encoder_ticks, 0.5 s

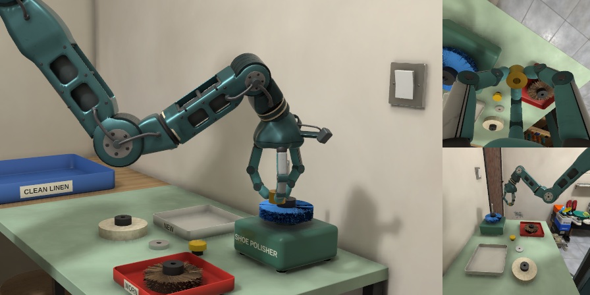R joints 5 28 97 21 -90 153, 566 -6 185, 0 0 -100, -88 -47 0, 24, tips 0 -20 151, 18 11 151, -17 10 151. Torso joints 746. Base. Camera 305 -1165 479, 13 98 -17, 99 -13 1
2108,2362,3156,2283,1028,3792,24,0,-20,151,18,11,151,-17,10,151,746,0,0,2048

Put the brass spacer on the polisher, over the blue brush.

1996,2494,3097,2277,961,3825,9,0,4,137,-12,-7,130,12,-7,130,746,0,0,2048
